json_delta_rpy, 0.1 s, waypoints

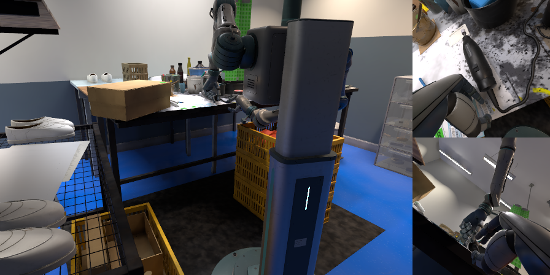R 482 54 811, 85 40 -34, 31 15 94, 22, tips 15 29 122, 24 66 123, 6 66 123, -9 31 79, -19 33 70. L 581 97 823, -43 -22 -87, -75 -44 49, 9, tips 15 -28 122, 15 -67 123, 6 -36 87, -9 -31 78, -18 -32 70. Camera -800 504 1083, 92 -23 -32, -24 -97 1

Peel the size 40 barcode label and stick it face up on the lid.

{"right": {"position": {"x": 1.1, "y": 0.1, "z": -0.2}, "grip": 0.24, "thumb": {"thumb_x": 0.3, "thumb_y": -0.6, "thumb_z": 0.7}, "index": {"index_x": 0.0, "index_y": -0.1, "index_z": 0.0}, "middle": {"middle_x": 0.0, "middle_y": -0.1, "middle_z": 0.0}, "ring": {"ring_x": -0.1, "ring_y": 0.0, "ring_z": 0.0}, "little": {"little_x": 0.3, "little_y": 0.2, "little_z": 0.4}}, "left": {"position": {"x": -2.9, "y": -1.1, "z": -1.0}, "rotation": {"roll": 0.0, "pitch": 0.2, "yaw": 0.0}, "thumb": {"thumb_x": -0.2, "thumb_y": 0.1, "thumb_z": 0.0}, "index": {"index_x": 0.0, "index_y": -1.8, "index_z": 0.1}, "middle": {"middle_x": 0.0, "middle_y": 0.5, "middle_z": -0.4}, "ring": {"ring_x": -0.1, "ring_y": 0.7, "ring_z": -0.4}, "little": {"little_x": 0.4, "little_y": 0.1, "little_z": 0.7}}}
